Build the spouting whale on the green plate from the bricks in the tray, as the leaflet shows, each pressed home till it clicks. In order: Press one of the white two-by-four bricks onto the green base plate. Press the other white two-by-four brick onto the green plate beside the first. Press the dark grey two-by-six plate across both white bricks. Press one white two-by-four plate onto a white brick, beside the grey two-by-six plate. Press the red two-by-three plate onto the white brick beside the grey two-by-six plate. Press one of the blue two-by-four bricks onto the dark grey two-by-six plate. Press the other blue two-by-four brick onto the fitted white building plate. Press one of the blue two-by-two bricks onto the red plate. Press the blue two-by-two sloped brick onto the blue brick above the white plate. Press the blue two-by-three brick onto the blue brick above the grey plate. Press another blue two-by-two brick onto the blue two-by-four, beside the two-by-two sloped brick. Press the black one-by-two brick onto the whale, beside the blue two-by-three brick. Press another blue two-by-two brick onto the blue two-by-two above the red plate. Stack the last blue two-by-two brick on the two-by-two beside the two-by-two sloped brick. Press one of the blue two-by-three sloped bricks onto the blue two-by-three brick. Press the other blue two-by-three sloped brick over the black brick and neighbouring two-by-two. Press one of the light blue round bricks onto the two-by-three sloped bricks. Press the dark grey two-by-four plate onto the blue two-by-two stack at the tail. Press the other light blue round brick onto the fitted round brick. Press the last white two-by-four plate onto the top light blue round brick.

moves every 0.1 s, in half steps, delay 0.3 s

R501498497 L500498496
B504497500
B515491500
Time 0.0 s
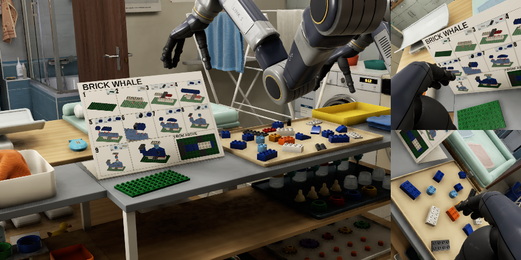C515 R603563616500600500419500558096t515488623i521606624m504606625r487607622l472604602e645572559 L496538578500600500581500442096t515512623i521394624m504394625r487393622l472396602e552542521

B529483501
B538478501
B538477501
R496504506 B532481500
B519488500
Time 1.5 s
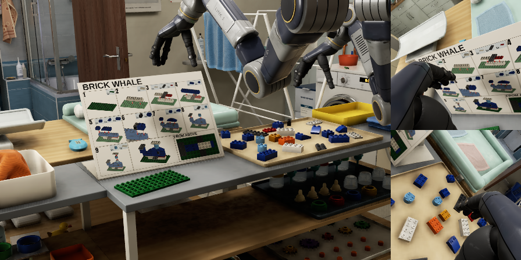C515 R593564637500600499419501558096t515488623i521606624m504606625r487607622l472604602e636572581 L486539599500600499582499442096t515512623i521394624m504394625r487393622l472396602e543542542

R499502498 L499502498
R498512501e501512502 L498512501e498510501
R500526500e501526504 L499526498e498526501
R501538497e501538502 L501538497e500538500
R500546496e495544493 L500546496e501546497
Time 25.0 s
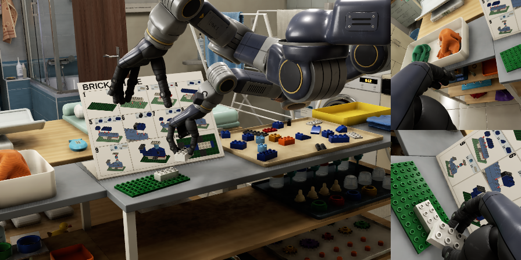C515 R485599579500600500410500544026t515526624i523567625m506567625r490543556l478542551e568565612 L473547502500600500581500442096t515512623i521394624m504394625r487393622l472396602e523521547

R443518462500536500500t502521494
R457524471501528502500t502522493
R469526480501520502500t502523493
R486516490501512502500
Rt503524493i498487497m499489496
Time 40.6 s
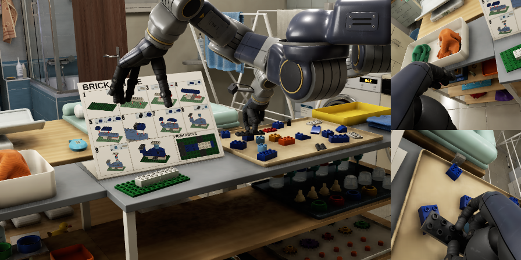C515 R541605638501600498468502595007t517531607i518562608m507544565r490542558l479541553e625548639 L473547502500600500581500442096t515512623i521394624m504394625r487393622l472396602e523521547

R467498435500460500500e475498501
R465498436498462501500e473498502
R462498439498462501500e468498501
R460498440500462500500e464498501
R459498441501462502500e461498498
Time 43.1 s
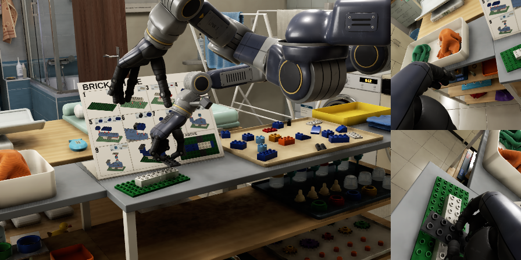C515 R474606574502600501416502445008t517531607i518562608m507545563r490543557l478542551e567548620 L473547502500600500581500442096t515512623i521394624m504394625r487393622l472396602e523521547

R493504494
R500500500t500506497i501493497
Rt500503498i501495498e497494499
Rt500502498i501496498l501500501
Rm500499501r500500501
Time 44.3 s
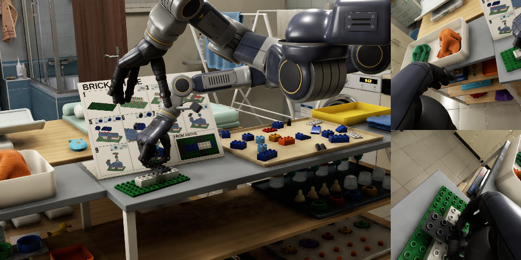C515 R470608572501600501424502436008t517531607i518562608m507545565r490542557l478542552e561550613 L473547502500600500581500442096t515512623i521394624m504394625r487393622l472396602e523521547

R501504504
R501510504
R501514502
R502514499
R502510499
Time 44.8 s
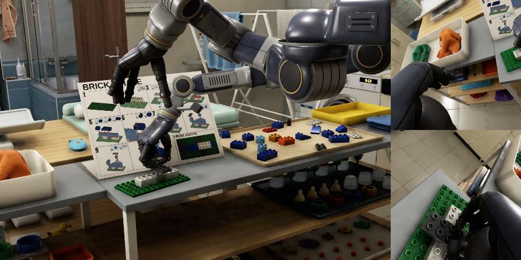C515 R470609572502600501423502436008t517531607i518562608m507545565r490542557l478542552e561551613 L473547502500600500581500442096t515512623i521394624m504394625r487393622l472396602e523521547

R502508499
hold
hold
R504504499i501495498l500500501
R504508499t500503499
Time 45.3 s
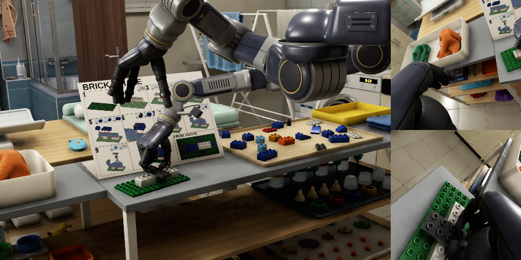C515 R470612573501600501423502436008t517531606i518562608m507545565r490542557l478542552e561552613 L473547502500600500581500442096t515512623i521394624m504394625r487393622l472396602e523521547

R504516499i501494498m500500499r500501500
R504524499t500504498i501494497r500501499l500500499
R504522499t500505497i501493497m500500498
Rt500507497i501492497
R504512499t500508497i501491497r500500499
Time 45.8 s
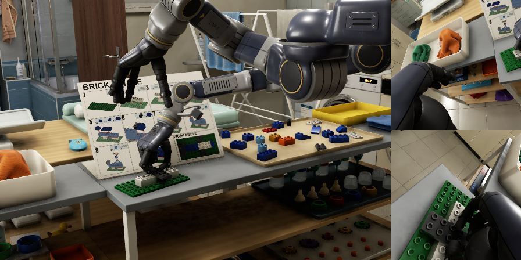C515 R470613573501600501423501436008t517530606i518562607m507545564r490543557l478542552e561553612 L473547502500600500581500442096t515512623i521394624m504394625r487393622l472396602e523521547

R504504499i502490497
hold
R504504499t501509496
hold
hold
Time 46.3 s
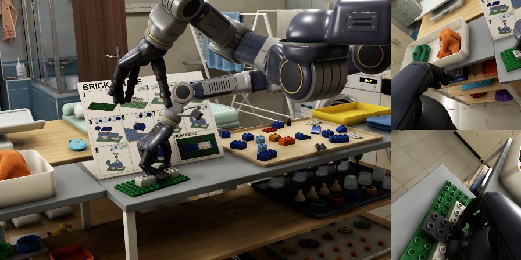C515 R470613573501600501423502436008t517530607i518562607m507545563r490543556l478541551e561553612 L473547502500600500581500442096t515512623i521394624m504394625r487393622l472396602e523521547

R504504499t500507497i501493497
R504502499t500502499i500497499
R504500499t500499500i500501500
Rt500497500i500502500
R504496499t500496500i500504500
R504492499t500495501i500505501
R503484501t500494500i499508500m500499505r500499502l500499501
R506474504m500498507r500498506l501498505
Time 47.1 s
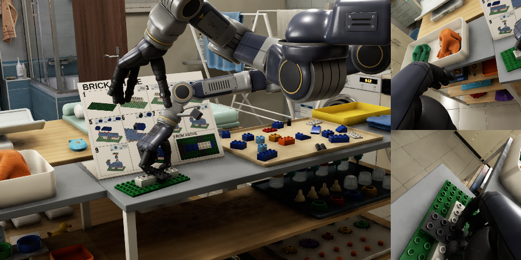C515 R470613573502600501424502436011t517528607i518564607m507545563r490543556l478541551e561553612 L473547502500600500581500442096t515512623i521394624m504394625r487393622l472396602e523521547

R529464521500506500500t499498499m500498508r500499505l500499504e523482534
R559462542500510500500i499501500m500500506r500499503l501499503e554476563
R579474558500516500500m500501504r500500502l500500502e574484573
R587488561498522501500r500500502e585492568
R588496563497524499500r500500502l500500502
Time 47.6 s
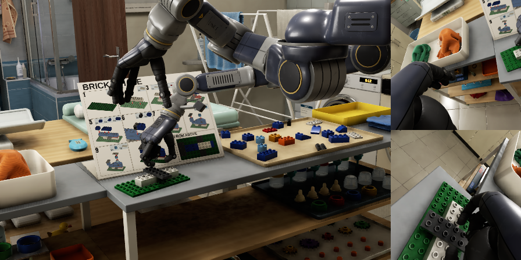C515 R476606577501600502421502439020t517522606i517571607m507543572r490541561l478540555e567549620 L473547502500600500581500442096t515512623i521394624m504394625r487393622l472396602e523521547

R587498566499522498500m500500501r500500502
R586500564502522499500r500500502l501500502e595496541
R584500565502524499500r500500502e596492534
R583498567499524498500e597496526
R584498569499522498500r500499501e596496517
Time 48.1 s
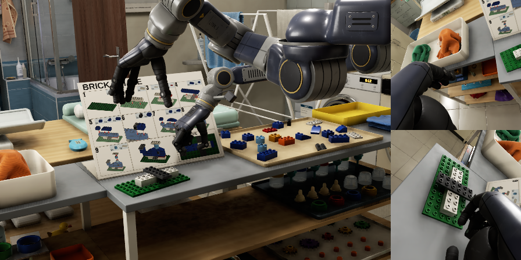C515 R499605595501600501410501457020t516523606i517571607m507544574r490541564l478539558e594548636 L473547502500600500581500442096t515512623i521394624m504394625r487393622l472396602e523521547

R584500569499522498500e598494510
R582500570501524497500e597496502
R580500570502524499500e594498495
R577500569500522500500e592496489
R578498571499522498500e585496483
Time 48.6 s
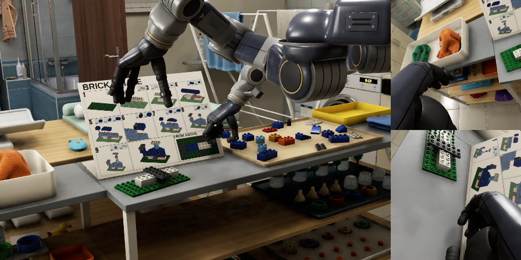C515 R522604614502600500402502478020t516523606i517571607m507544574r490540566l479540559e621546640 L473547502500600500581500442096t515512623i521394624m504394625r487393622l472396602e523521547

R579498573499522498500e581494478
R577500574500522500500
R575500574502524499500
R573498575501524497500e558498472
R574498577499524498500e553494471
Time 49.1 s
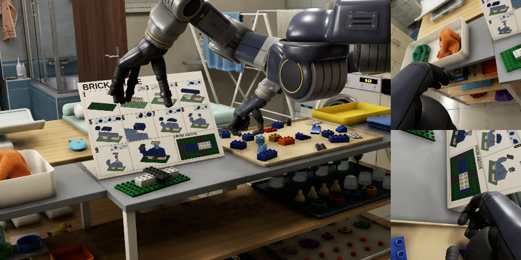C515 R545605636501600500400501502020t516523606i517571607m507544574r490540566l479540559e646546634 L473547502500600500581500442096t515512623i521394624m504394625r487393622l472396602e523521547

R572498578500522500500e547496472
R572498578502522499500e543502471
R572498578502524499500e530498478
R570500578500524500500e526502479
R569498581500524500500e518502485
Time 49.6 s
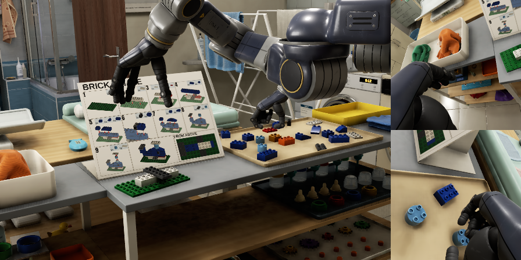C515 R565605658502600499403502524020t516523606i517571607m507544574r490540566l479540559e661546626 L473547502500600500581500442096t515512623i521394624m504394625r487393622l472396602e523521547

R567498582502524499500e513500489
R567498582501522497500e505500496
R565498582500522500500e500502500
R565498582500524500500e495502504
R565498582502524499500e492498507
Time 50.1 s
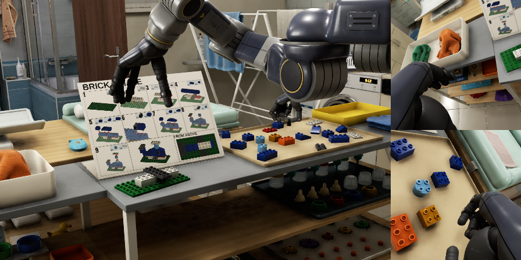C515 R582605678502600499410503543020t516523606i517571607m507544574r490540566l479540559e666546621 L473547502500600500581500442096t515512623i521394624m504394625r487393622l472396602e523521547

R563498583502522499500
R561498584502524499500
R559498585502524499500
R560500586502524499500e464496529
R558502585500524500500e453490535
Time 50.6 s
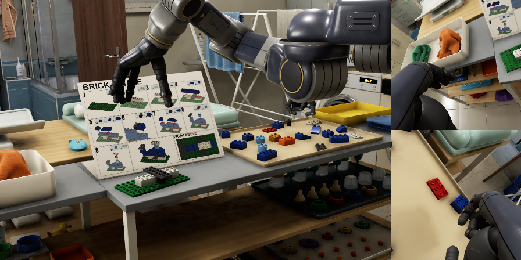C515 R602605704502600498423502563020t516523606i517571607m507544574r490540566l479540559e664547624 L473547502500600500581500442096t515512623i521394624m504394625r487393622l472396602e523521547

R554502580502522499500
R544508567501518497500
R534514551501514497500
R518510525502508499500
R507502506
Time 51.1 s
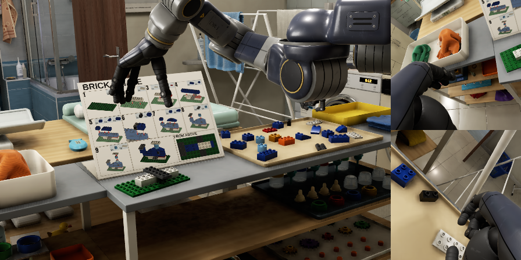C515 R615606724501600497435503576020t516523606i517571607m507544574r490540566l479540559e651546632 L473547502500600500581500442096t515512623i521394624m504394625r487393622l472396602e523521547

hold
hold
hold
hold
R498498494
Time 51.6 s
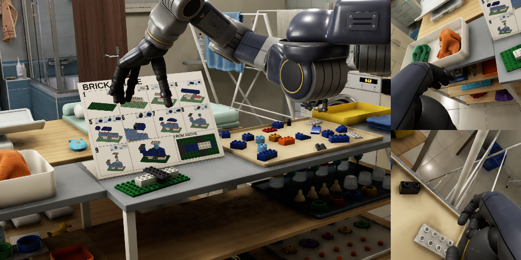C515 R617608728502600498438503579020t516523606i517571607m507544574r490540566l479540559e646547634 L473547502500600500581500442096t515512623i521394624m504394625r487393622l472396602e522521547

hold
R498496494
hold
hold
R501498497
R496510491
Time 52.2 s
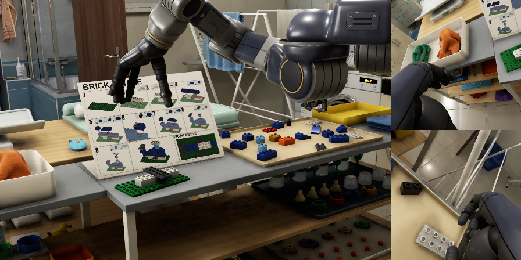C515 R617608727502600498438503578020t516523606i517571607m507544574r490540566l479540559e647547634 L473547502500600500581500442096t515512623i521394624m504394625r487393622l472396602e523521547

R490530478
R489544476500498500500
R494544485
R498534494
R499520496
R499508496
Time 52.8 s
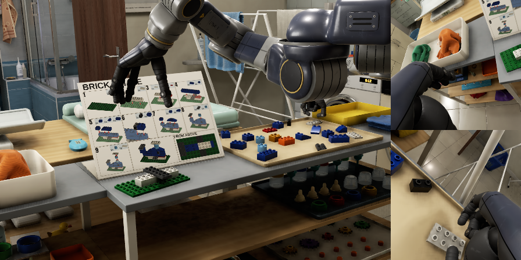C515 R615616724502600498437503578020t516523606i517571607m507544574r490540566l479540559e648552632 L473547502500600500581500442096t515512623i521394624m504394625r487393622l472396602e523521547

hold
hold
hold
hold
Rt501505500i501495500
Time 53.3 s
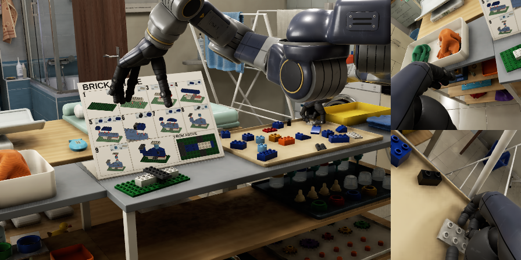C515 R615619724502600498437503578020t516523606i517571607m507544574r490540566l479540559e647553632 L473547502500600500581500442096t515512623i521394624m504394625r487393622l472396602e523521547

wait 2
Rt500498500i499500500
Rt500503498i500496498m500500499r500500499l500500499
Rt500508497i501491497m500500497r500500497l500500497
Rt501512496i502489495
Rm500500497r500500497
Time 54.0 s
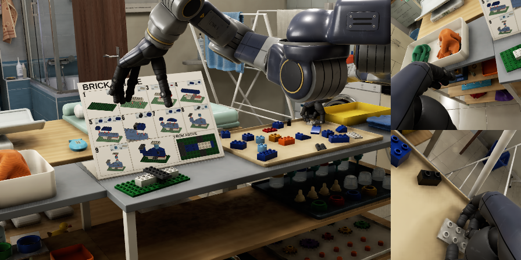C515 R615619724502600498437503578016t517525607i517568607m507544574r490540566l479540559e647553632 L473547502500600500581500442096t515512623i521394624m504394625r487393622l472396602e523521547

Rt501513495i502487495m500500497r500500497l501501498
Rm500500497l501501498
Rm500500497r500500497l501501498
Rm500500497r500500497l500500498
hold
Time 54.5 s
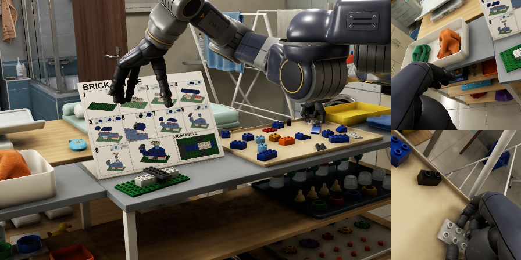C515 R615619724502600498437503578015t517525607i517567607m507544570r490540561l479540555e647553632 L473547502500600500581500442096t515512623i521394624m504394625r487393622l472396602e523521547

R501496497m500500497r500501498l500500498
R501492497
R501482497
R500470496m500501498r499501499l500501499
R500456496e511476502
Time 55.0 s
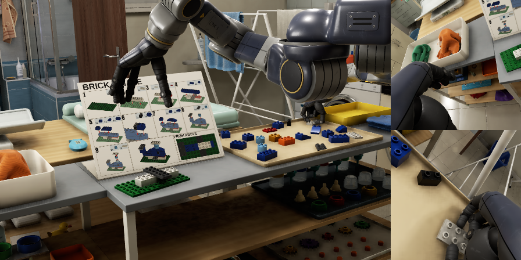C515 R615619724502600498437503578015t517525607i517567608m507544565r491540558l479541552e647553632 L473547502500600500581500442096t515512623i521394624m504394625r487393622l472396602e523521547

R500444496e515468499
R491448486501496502500r500501499e519474495
R475468467501488502500e526486488
R460484451500478500500
R452488441500470500500
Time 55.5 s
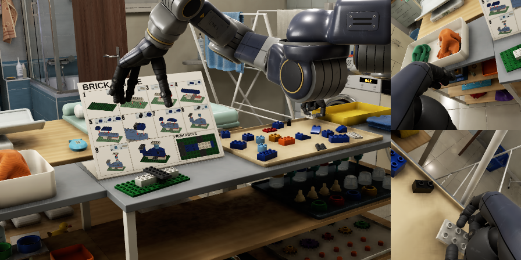C515 R615609724502600498437503578016t517525607i517567608m507545563r490541557l478542551e652547631 L473547502500600500581500442096t515512623i521394624m504394625r487393622l472396602e523521547

R451490437500464500500
R451494437500462500500
R449496438500462500500e505504496
R450496440500462500500e500502500
R452496439500462500500e498504501
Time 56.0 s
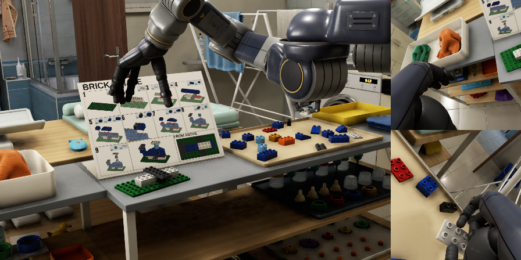C515 R603605710502600499420502559016t517525607i517567608m507545563r490542556l478542551e658548627 L473547502500600500581500442096t515512623i521394624m504394625r487393622l472396602e523521547

R451496437498462501500e494506502
R451496437498462501500e491508504
R449496438500462500500e488506507
R450498440500462500500e486506507
R452496439500462500500e484506508
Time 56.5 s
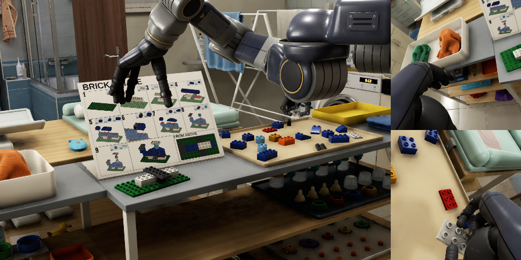C515 R588605693503600500403503524016t517525607i517567608m507545563r490542556l478542551e658549627 L473547502500600500581500442096t515512623i521394624m504394625r487393622l472396602e523521547

R449496438498462501500e477504513
R449496438498462501500e475502514
R452496439500462500500e473502514
R452496439500462500500e470502516
R451496437500464500500e468502516
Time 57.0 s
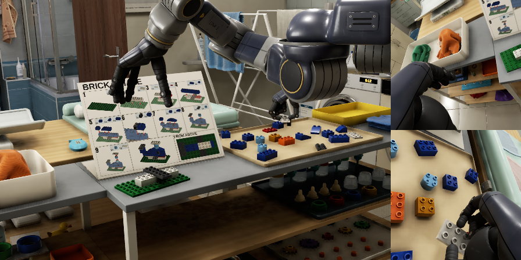C515 R575604678503600500400503491016t517525607i517567608m507545563r490542556l478542551e654550630 L473547502500600500581500442096t515512623i521394624m504394625r487393622l472396602e523521547

R451496437500464500500e465504515
R452496439500462500500e459502517
R452496439500462500500e454498519
R450498440500462500500e453496518
R449496438500462500500
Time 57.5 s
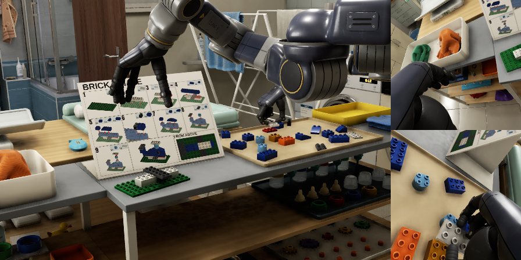C515 R560604660502600502412503453016t517525607i517567608m507545563r490542556l478542551e645551634 L473547502500600500581500442096t515512623i521394624m504394625r487393622l472396602e523521547

R451496437500462500500
R452496439500464500500
R452496439500464500500e438496512
R451496437498462501500e433494510
R452498439500462500500e430496507
